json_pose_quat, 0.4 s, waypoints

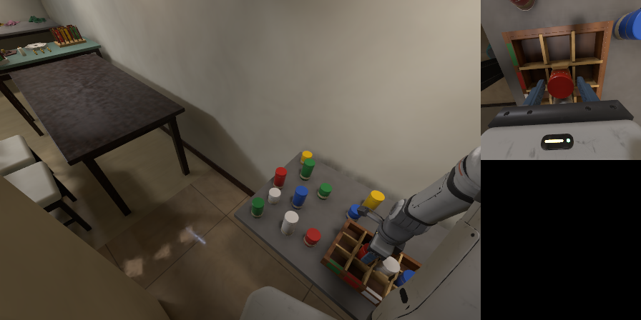R 416 -88 85, 0 1 -100, 95 -31 0, 65. Base. Camera -2 184 773, 64 30 -71, 42 -91 0
{"arm": {"position": [0.416, -0.088, 0.085], "rotation": [0.002, -0.810, -0.586, -0.002], "gripper": 0.065}, "base": [0.000, 0.000, 0.000]}

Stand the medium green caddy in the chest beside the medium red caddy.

{"arm": {"position": [0.419, -0.032, 0.135], "rotation": [0.000, -0.811, -0.585, 0.001]}, "base": [0.001, 0.000, 0.000]}
